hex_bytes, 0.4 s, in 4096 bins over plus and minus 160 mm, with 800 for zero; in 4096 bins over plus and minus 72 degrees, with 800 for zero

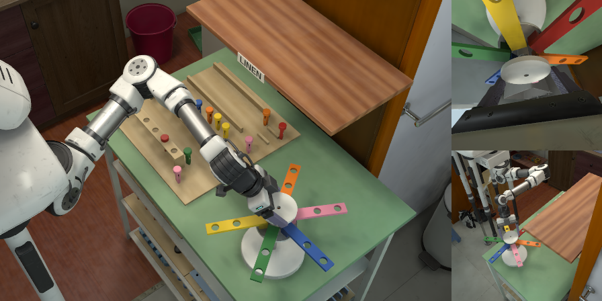R 142 1185 793, 58 81 7, -12 0 99, 93. Camera 1411, 1 77 63, 100 -1 0

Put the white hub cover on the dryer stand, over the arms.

82F80684A8047F37FE3DF
